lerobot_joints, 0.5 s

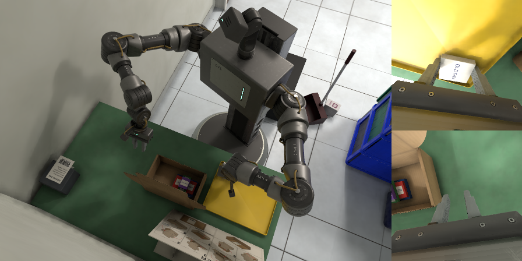R joints 109 22 -103 105 -70 -2 -28, 575 -116 135, 32 13 -94, 37 -93 0, 30. L joints 102 42 -113 132 -67 8 29, 360 239 21, -19 -12 -97, 52 -86 1, 64. Torso joints 634. Base. Camera 745 413 1310, -31 -31 -90, -70 71 -1
{"right_j1.pos": 109.4, "right_j2.pos": 22.1, "right_j3.pos": -102.8, "right_j4.pos": 104.8, "right_j5.pos": -70.2, "right_j6.pos": -1.7, "right_j7.pos": -28.4, "right_grip.pos": 27, "left_j1.pos": 101.8, "left_j2.pos": 42.2, "left_j3.pos": -112.6, "left_j4.pos": 131.9, "left_j5.pos": -66.8, "left_j6.pos": 8.0, "left_j7.pos": 29.0, "left_grip.pos": 58, "t1.pos": 634.5, "forward.pos": 0.0, "left.pos": 0.0, "turn_left.pos": 0.0}

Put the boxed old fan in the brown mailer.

{"right_j1.pos": 109.4, "right_j2.pos": 22.1, "right_j3.pos": -102.7, "right_j4.pos": 104.8, "right_j5.pos": -70.2, "right_j6.pos": -1.7, "right_j7.pos": -28.4, "right_grip.pos": 27, "left_j1.pos": 110.8, "left_j2.pos": 41.3, "left_j3.pos": -109.7, "left_j4.pos": 133.2, "left_j5.pos": -67.8, "left_j6.pos": 16.6, "left_j7.pos": 39.8, "left_grip.pos": 48, "t1.pos": 634.2, "forward.pos": 0.0, "left.pos": 0.0, "turn_left.pos": 0.0}
